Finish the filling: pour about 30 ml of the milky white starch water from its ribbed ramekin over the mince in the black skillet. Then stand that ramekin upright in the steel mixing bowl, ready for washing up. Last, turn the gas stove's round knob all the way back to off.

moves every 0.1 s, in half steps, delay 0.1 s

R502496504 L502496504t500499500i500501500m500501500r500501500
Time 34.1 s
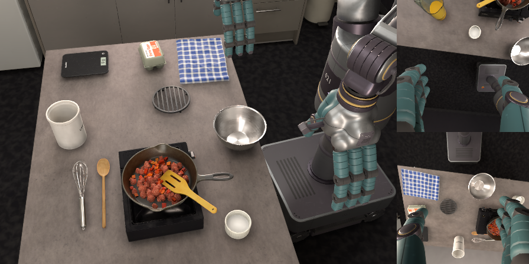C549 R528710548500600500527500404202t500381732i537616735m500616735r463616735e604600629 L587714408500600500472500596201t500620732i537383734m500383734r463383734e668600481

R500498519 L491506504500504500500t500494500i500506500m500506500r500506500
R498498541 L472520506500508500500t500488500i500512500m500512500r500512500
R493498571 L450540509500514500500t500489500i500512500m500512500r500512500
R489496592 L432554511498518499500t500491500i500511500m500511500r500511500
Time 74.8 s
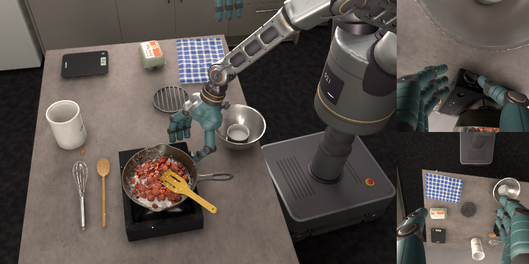C549 R521710599500600500527500404202t500381732i537616735m500616735r463616735e617596654 L494802493467594487558509419086t500559732i537445734m500444734r463445735e600640496

Lr500505500
Lt500501500i500505500m500505500r500506500
Lt500502500i500505500m500505500r500506500
Li500505500m500505500r500506500
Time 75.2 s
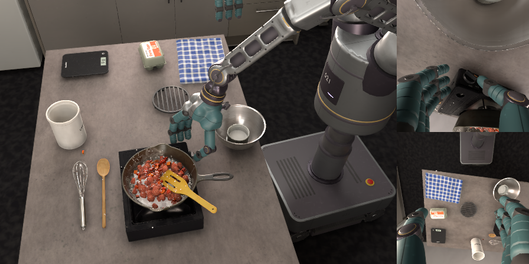C549 R521710599500600500527500404202t500381732i537616735m500616735r463616735e617596654 L494802492468594487559509419079t500557732i537450735m500449734r463450735e600640496

Li500505500m500505500r500506500
Li500505500m500505500r500501499
Li500505500m500505500
Li500505500m500505500
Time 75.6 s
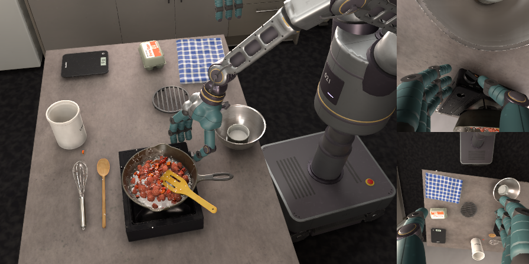C549 R521710599500600500527500404202t500381732i537616735m500616735r463616735e617596654 L494802493467594487558509419075t500559732i537457734m500456734r463454735e600640496

Li500505500m500505500
Li500505500m500504500
Li500505500m500504500r500500501
Li500505500m500504500
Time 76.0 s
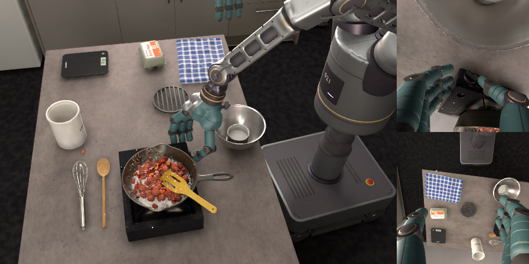C549 R521710599500600500527500404202t500381732i537616735m500616735r463616735e617596654 L494802493468594487558509419069t500559732i537463734m500461734r463454734e600640496

Li500505500m500504500
Li500505500m500504500r500500499
Li500505500m500504500
Li500505500m500504500
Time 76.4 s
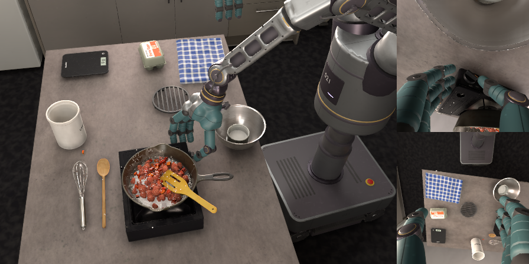C549 R521710599500600500527500404202t500381732i537616735m500616735r463616735e617596654 L494802493467594487558509419065t500559732i537468734m500466734r463453735e600640496

Li500505500m500504500
Li500505500m500504500
Li500505500m500504500
Li500505500m500504500
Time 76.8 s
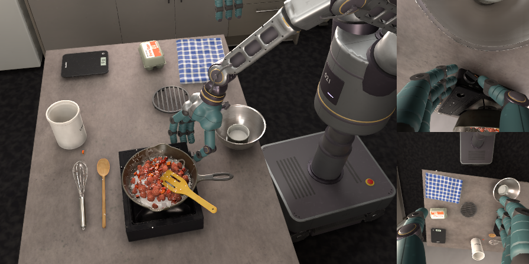C549 R521710599500600500527500404202t500381732i537616735m500616735r463616735e617596654 L494802493467594487558509419059t500559732i537475734m500471734r463453734e600640496

Li500505500m500504500
Li500505500m500499500
Li500505500m500499500
Li500505500
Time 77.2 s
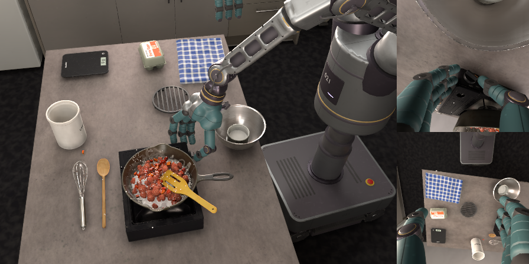C549 R521710599500600500527500404202t500381732i537616735m500616735r463616735e617596654 L494802493467594487558509419058t500559732i537481734m500472734r463453734e600640496

Li500505500
Li500505500
Li500505500
Li500505500
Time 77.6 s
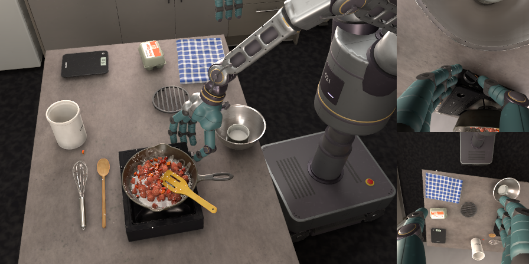C549 R521710599500600500527500404202t500381732i537616735m500616735r463616735e617596654 L494802493467594487558509419058t500559732i537487735m500472734r463453734e600640496

Lt500493499i500502499m500503499r500503500
Lt500483497i500505497m500508498r500507499
Lt500475495i500508495m500512496r500512498
Lt500477495i500508496m500512496r500512497
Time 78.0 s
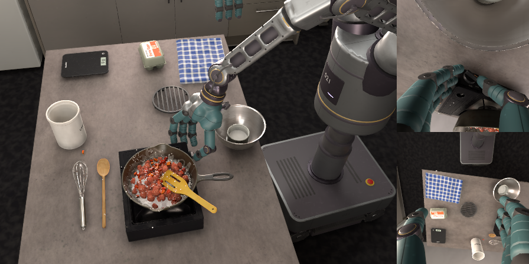C549 R521710599500600500527500404202t500381732i537616735m500616735r463616735e617596654 L494802492468594487558509419053t500555731i537492733m500473734r463454734e600640496

Lt500477495i500507498m500515496r500516497
Lt500480496
Lt500483497i500502501m500512497r500513498
Lt500486498i500503501m500512497r500513498
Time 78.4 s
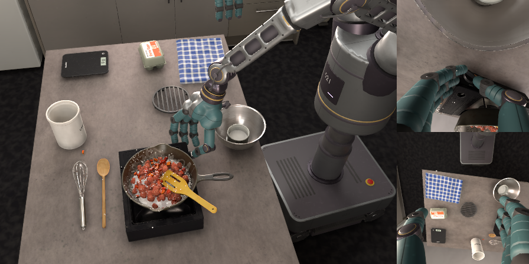C549 R522709599500600500527500404202t500381732i537616735m500616735r463616735e617596654 L494802493468594486558507419037t500544729i537500730m500478734r463458734e600640496

Lt500485497i500504500
Lm500512497r500513498
Lt500484496i500503499m500513496r500514497
hold
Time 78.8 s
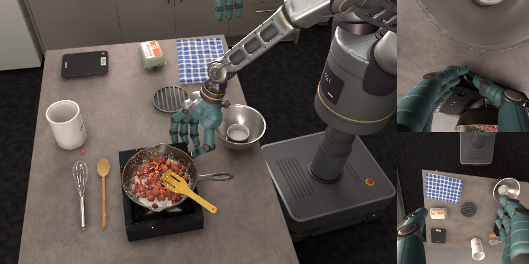C549 R522709599500600500527500404202t500381732i537616735m500616735r463616735e617596654 L494801493468594485558507419036t500544730i537504730m500479734r463459735e599640497

hold
hold
hold
hold
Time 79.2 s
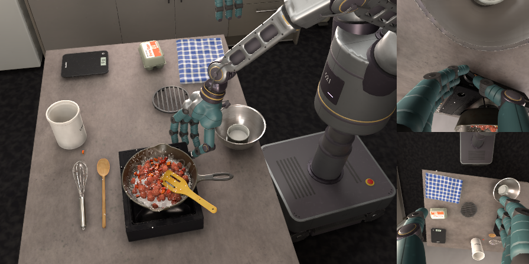C549 R521709599500600500527500404202t500381732i537616735m500616735r463616735e617596654 L494801493468594485558507419036t500544730i537505730m500479734r463459735e599640497

hold
hold
hold
L503498499500500500500
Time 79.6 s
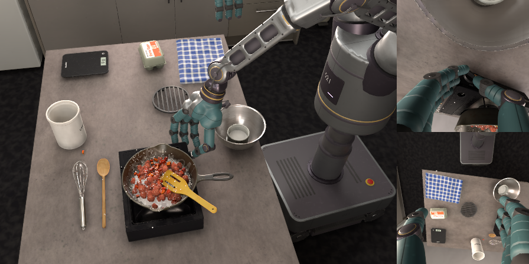C549 R521709599500600500527500404202t500381732i537616735m500616735r463616735e617596654 L494801493468594486558507419036t500544730i537505730m500479734r463459735e599640497

hold
L501498498
Lt500483496i500501500m500512496r500513497
L503496499500500500500
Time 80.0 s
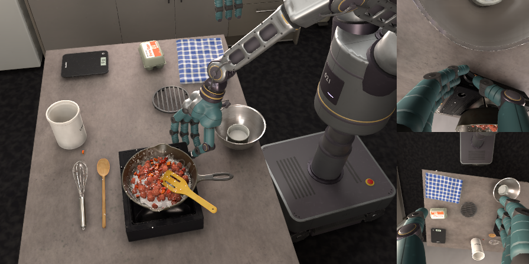C549 R521710599500600500527500404202t500381732i537616735m500616735r463616735e617596654 L494801493469594485557505418034t500543730i537505730m500481734r463460735e599640497

Lt500482496m500513496r500514497
Lt500482495i500501500r500514497
hold
Lt500481494i500501499m500512495r500514496
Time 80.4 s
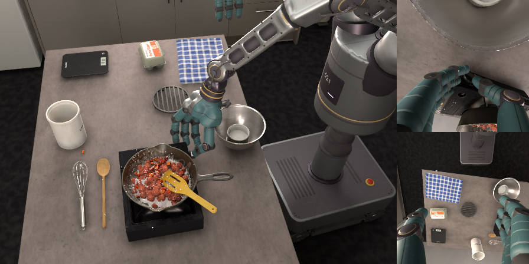C549 R521709599500600500527500404202t500381732i537616735m500616735r463616735e617596654 L495801493470594484556504417032t500542730i537506730m500482734r463461735e599640497

L503496499500500500500
hold
hold
Lt500488497m500510497r500514497
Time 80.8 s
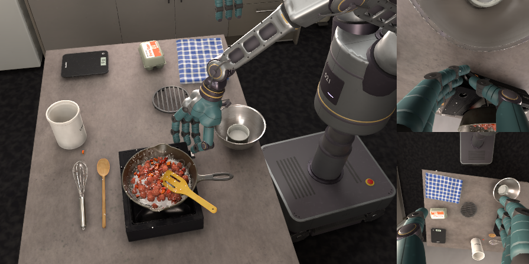C549 R521710599500600500527500404202t500381732i537616735m500616735r463616735e617596654 L494801494470594485555504416011t500528726i537507729m500489731r463466733e599640497

R504496498 Lm500509498
L503496492t500493499r500514497
Lt500494499m500507499r500515497
Lt500496500m500507499r500514497
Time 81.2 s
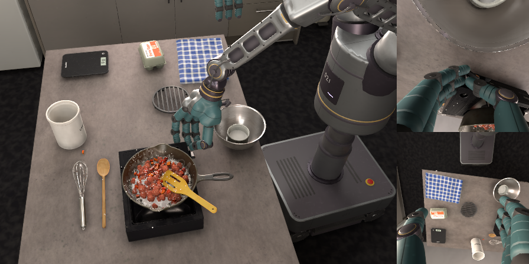C549 R521709599500600500527500404202t500381732i537616735m500616735r463616735e617596654 L494801495470594485555504416000t500521725i537507729m500495730r463469733e599640498

Lt500502502i500491503m500498501r500508499
Lt500518505i500473506m500475504r500492500
Lt500528506i500453506m500454504r500479501
Lt500535505i500452503m500462502r500479500
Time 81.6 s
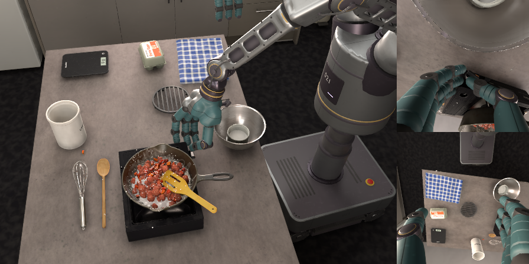C549 R521709599500600500527500404202t500381732i537616735m500616735r463616735e617596654 L494801495469594485555504417016t500526727i537490733m500482734r463465734e599639498

Lt500529503m500478500r500482500
L504498498i500481499m500486499r500492500
Lt500509501
Lt500501500
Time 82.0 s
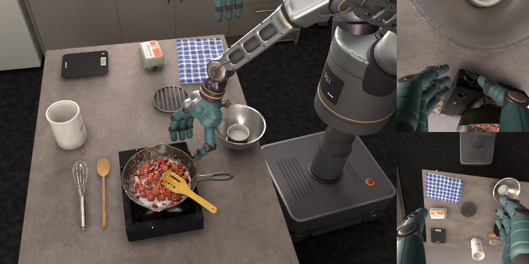C549 R521710599500600500527500404202t500381732i537616735m500616735r463616735e617596654 L495801493470594484556504417083t500559732i537448735m500448735r463445735e599640497

Lt500498500i500498500m500498500
hold
hold
hold
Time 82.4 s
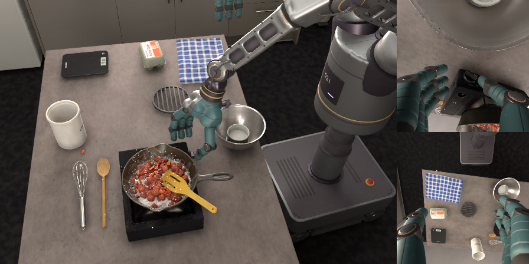C549 R521709599500600500527500404202t500381732i537616735m500616735r463616735e617596654 L495801494470594484556504417086t500559732i537445734m500445735r463445735e599640497

hold
hold
hold
hold
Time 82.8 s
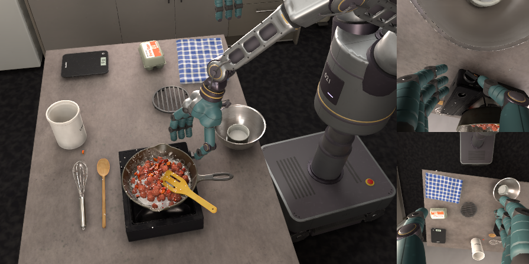C549 R521710599500600500527500404202t500381732i537616735m500616735r463616735e617596654 L495801494470594484556504417085t500558732i537445734m500445735r463445735e599640497

hold
hold
hold
hold
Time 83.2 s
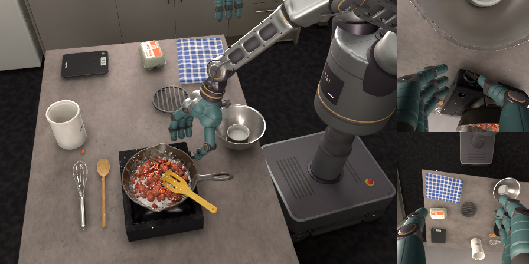C549 R521710599500600500527500404202t500381732i537616735m500616735r463616735e617596654 L495801494470594484556504417085t500558732i537445734m500445735r463445735e599640497

hold
hold
hold
hold
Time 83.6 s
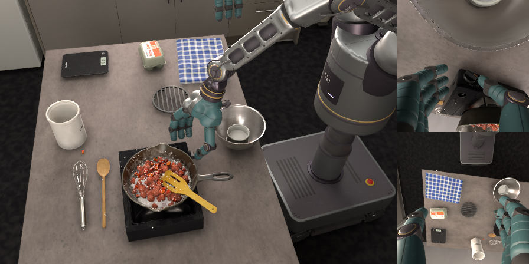C549 R521710599500600500527500404202t500381732i537616735m500616735r463616735e617596654 L495801494470594484556504417085t500558732i537445734m500445735r463445735e599640497

hold
hold
hold
hold
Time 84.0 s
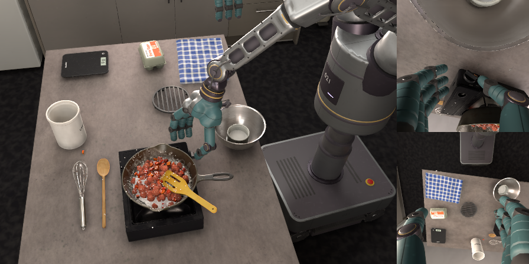C549 R521710599500600500527500404202t500381732i537616735m500616735r463616735e617596654 L495801494470594484556504417085t500558732i537445734m500445735r463445735e599640497

hold
hold
hold
hold
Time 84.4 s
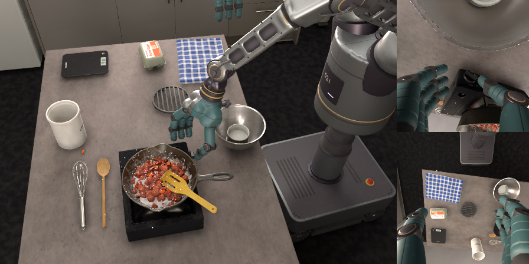C549 R521710599500600500527500404202t500381732i537616735m500616735r463616735e617596654 L495801494470594484556504417085t500558732i537445734m500445735r463445735e599640497

hold
hold
hold
hold
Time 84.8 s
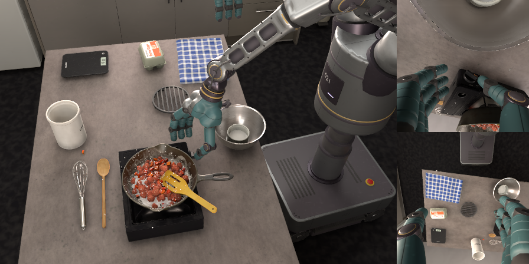C549 R521710599500600500527500404202t500381732i537616735m500616735r463616735e617596654 L495801494470594484556504417085t500558732i537445734m500445735r463445735e599640497

hold
hold
hold
hold
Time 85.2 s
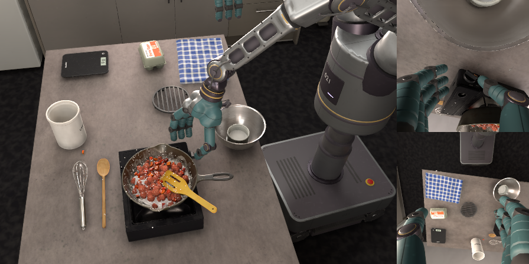C549 R521710599500600500527500404202t500381732i537616735m500616735r463616735e617596654 L495801494470594484556504417085t500558732i537445734m500445735r463445735e599640497

hold
hold
hold
hold
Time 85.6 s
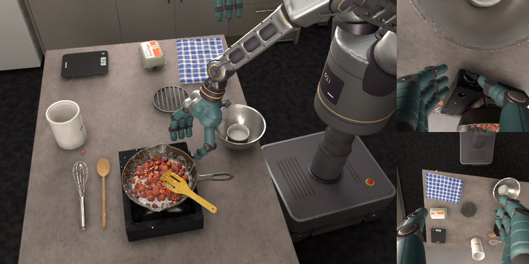C549 R521710599500600500527500404202t500381732i537616735m500616735r463616735e617596654 L495801494470594484556504417085t500558732i537445734m500445735r463445735e599640497

hold
hold
hold
L493486500503496502500
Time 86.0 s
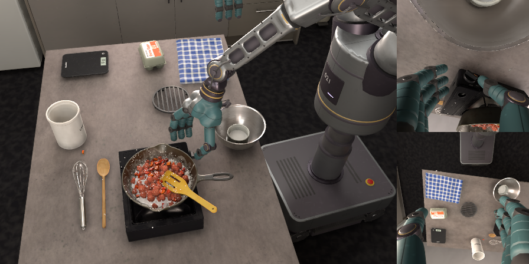C549 R521710599500600500527500404202t500381732i537616735m500616735r463616735e617596654 L495801494470594484556504417085t500558732i537445734m500445735r463445735e599640497

L483478504506494506500
L481480519506494506500
L487492536
L489500545502500501500
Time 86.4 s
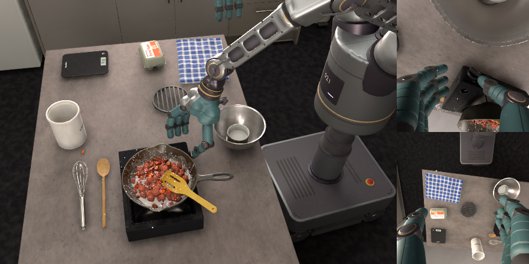C549 R521709599500600500527500404202t500381732i537616735m500616735r463616735e617596654 L491798496468594486558509419085t500558732i537445734m500445735r463445735e600639497

L489506540
L494514525
L499522513
L502520501
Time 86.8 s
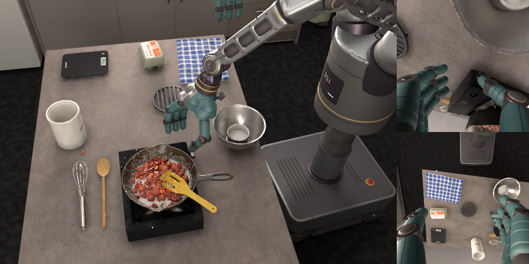C549 R521710599500600500527500404202t500381732i537616735m500616735r463616735e617596654 L489801503468594486558508419085t500558732i537445734m500445735r463445735e597641501

L501516498
L499516497
L498522499
L499526497
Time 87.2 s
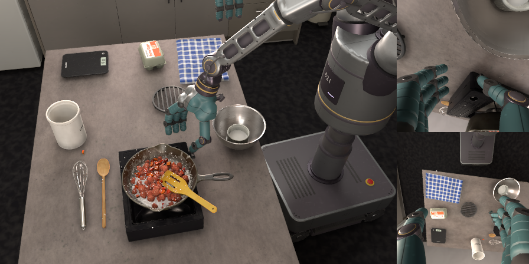C549 R522709599500600500527500404202t500381732i537616735m500616735r463616735e617596654 L489803503468594485559507420084t500557731i537445734m500445735r463445735e595642503

L499532497t500502501
L501532494
L501530491
L501528487t500506502
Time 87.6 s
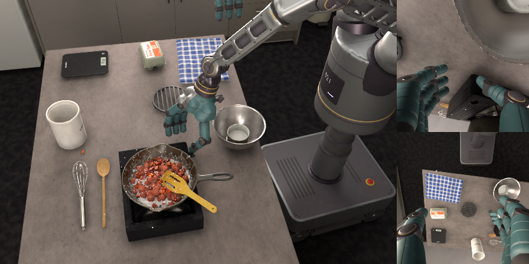C549 R521710600500600500527500404202t500381732i537616735m500616735r463616735e616596654 L489806504469594484560506420081t500554730i537445734m500445735r463445735e593644505

L501528484t500507502
L501526479t500509503
L502522478t500510503
Lt500512503
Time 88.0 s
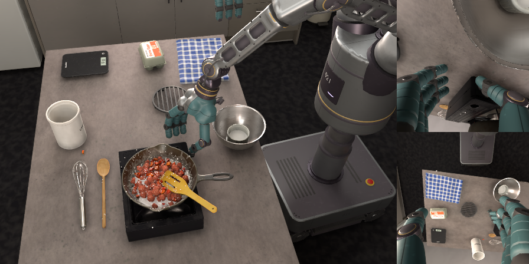C549 R521709600500600500527500404202t500381732i537616735m500616735r463616735e616596654 L490808504469594484560506420079t500552731i537445734m500445735r463445735e592645506

Lt500514503
Lt500516503
Lt500516502
Lt500517502
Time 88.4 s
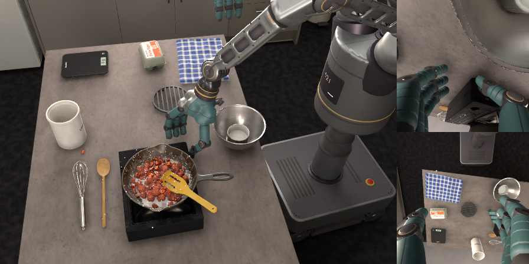C549 R521710599500600500527500404202t500381732i537616735m500616735r463616735e616596654 L489810504469594485560507420080t500553732i537445734m500445735r463445735e592646506

L502506478t500517502
Lt500518502
Lt500519502
Lt500520501
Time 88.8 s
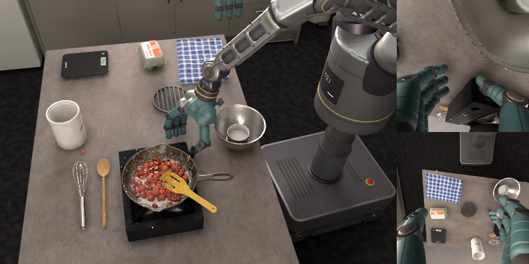C549 R521709600500600500527500404202t500381732i537616735m500616735r463616735e616596654 L489810504468594485560508420081t500554732i537445734m500445735r463445735e592646506

Lt500520501
L503504476t500520501
L505494484t500520501
L505478496t500520501
